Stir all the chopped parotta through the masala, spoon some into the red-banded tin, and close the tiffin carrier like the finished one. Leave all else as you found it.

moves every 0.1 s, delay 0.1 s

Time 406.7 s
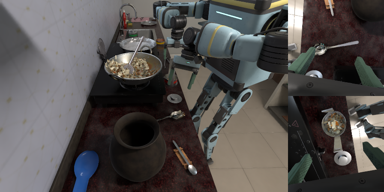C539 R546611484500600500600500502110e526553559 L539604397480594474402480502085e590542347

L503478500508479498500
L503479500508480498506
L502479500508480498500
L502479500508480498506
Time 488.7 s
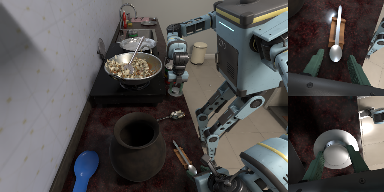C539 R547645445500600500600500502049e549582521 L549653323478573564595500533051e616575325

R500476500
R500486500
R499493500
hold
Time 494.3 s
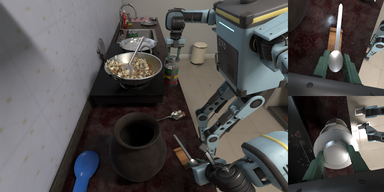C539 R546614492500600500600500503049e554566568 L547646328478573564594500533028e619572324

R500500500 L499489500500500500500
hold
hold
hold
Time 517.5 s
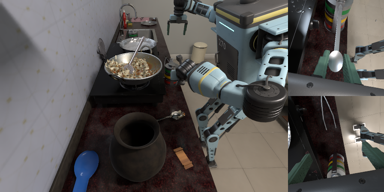C539 R557593546500600500600500504107e597557608 L547624439503572570600500495028e587576338

hold
hold
hold
hold
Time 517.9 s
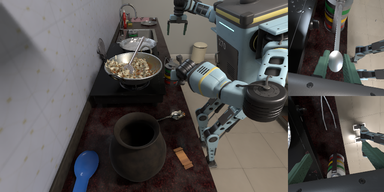C539 R557593546500600500600500504107e597557608 L547624439503572570600500495028e587576338

hold
hold
hold
hold
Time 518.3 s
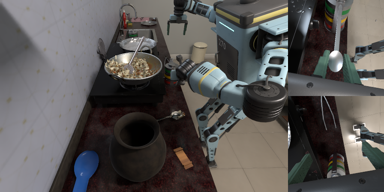C539 R557593546500600500600500504107e597557608 L547624439503572570600500495028e587576338

hold
hold
hold
hold
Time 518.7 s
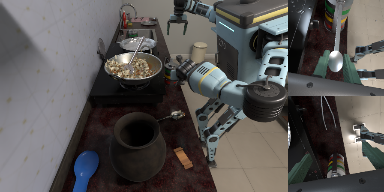C539 R557593546500600500600500504107e597557608 L547624439503572570600500495028e587576338

hold
hold
hold
hold
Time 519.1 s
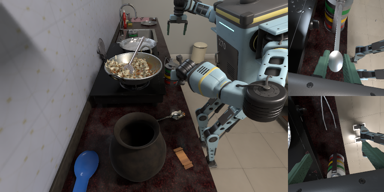C539 R557593546500600500600500504107e597557608 L547624439503572570600500495028e587576338

hold
hold
hold
hold
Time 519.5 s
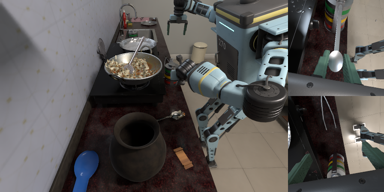C539 R557593546500600500600500504107e597557608 L547624439503572570600500495028e587576338

hold
hold
hold
hold
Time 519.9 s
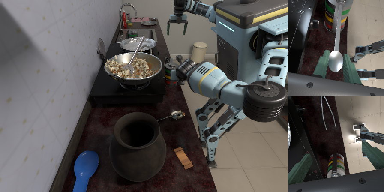C539 R557593546500600500600500504107e597557608 L547624439503572570600500495028e587576338

hold
hold
hold
hold
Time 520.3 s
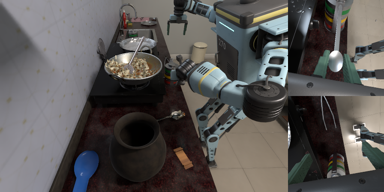C539 R557593546500600500600500504107e597557608 L547624439503572570600500495028e587576338

hold
hold
hold
hold
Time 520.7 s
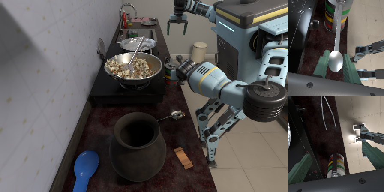C539 R557593546500600500600500504107e597557608 L547624439503572570600500495028e587576338

hold
hold
hold
hold
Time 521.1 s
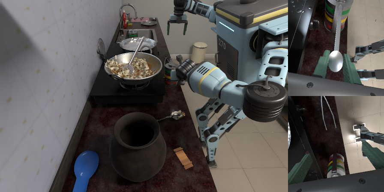C539 R557593546500600500600500504107e597557608 L547624439503572570600500495028e587576338

hold
hold
hold
hold
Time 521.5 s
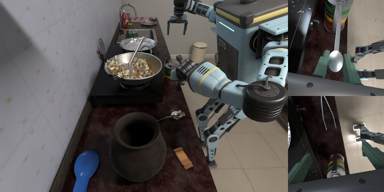C539 R557593546500600500600500504107e597557608 L547624439503572570600500495028e587576338

hold
hold
hold
hold
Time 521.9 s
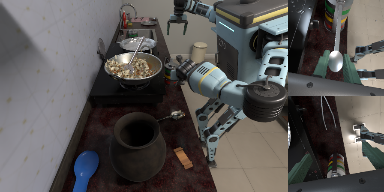C539 R557593546500600500600500504107e597557608 L547624439503572570600500495028e587576338

L500499502
L500498505
L500498507
L500499508
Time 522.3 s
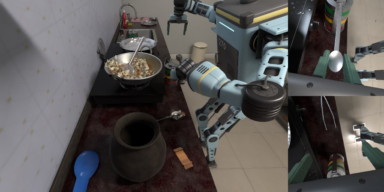C539 R557593546500600500600500504107e597557608 L547623441503572570600500495028e587576339

L500500508
L500500506
L500500503
L500500501
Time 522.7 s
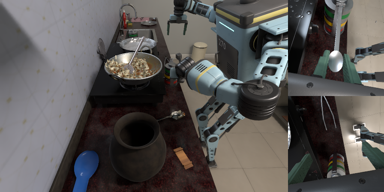C539 R557593546500600500600500504107e597557608 L547623444503572570600500495028e585577340

hold
hold
hold
hold
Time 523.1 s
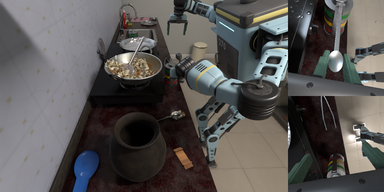C539 R557593546500600500600500504107e597557608 L547623444503572570600500495028e584577340

hold
hold
hold
hold
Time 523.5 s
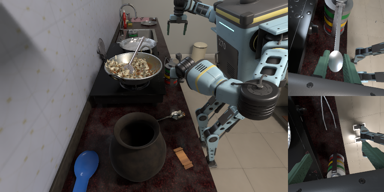C539 R557593546500600500600500504107e597557608 L547623444503572570600500495028e584577340

hold
hold
hold
hold
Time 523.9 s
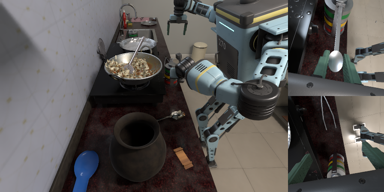C539 R557593546500600500600500504107e597557608 L547623444503572570600500495028e584577340

hold
hold
hold
hold
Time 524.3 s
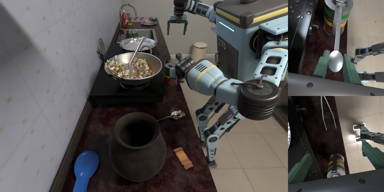C539 R557593546500600500600500504107e597557608 L547623444503572570600500495028e584577340

hold
hold
hold
hold
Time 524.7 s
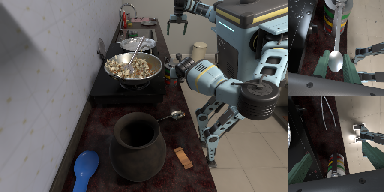C539 R557593546500600500600500504107e597557608 L547623444503572570600500495028e584577340

hold
hold
hold
hold
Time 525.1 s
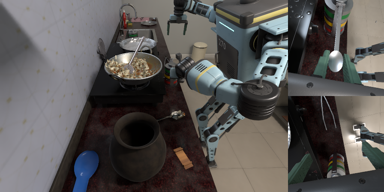C539 R557593546500600500600500504107e597557608 L547623444503572570600500495028e584577340

hold
hold
hold
hold
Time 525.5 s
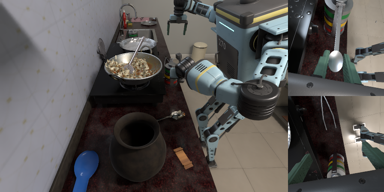C539 R557593546500600500600500504107e597557608 L547623444503572570600500495028e584577340

hold
hold
hold
hold
